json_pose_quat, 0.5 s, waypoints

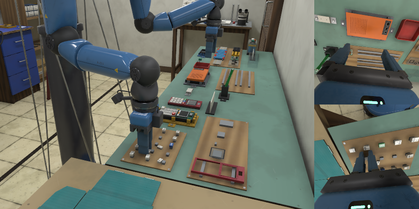R 362 -295 16, 0 0 -100, -5 100 0, 14. L 407 383 137, 0 0 -100, 0 100 0, 94. Base. Camera 608 -871 440, -31 85 -42, 93 35 2
{"right": {"position": [0.362, -0.295, 0.016], "rotation": [0.000, -0.025, 1.000, 0.001], "gripper": 0.014}, "left": {"position": [0.407, 0.383, 0.137], "rotation": [0.000, 0.000, -1.000, 0.000], "gripper": 0.094}, "base": [0.000, 0.000, 0.000]}

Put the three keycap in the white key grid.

{"right": {"position": [0.362, -0.287, 0.038], "gripper": 0.000}}
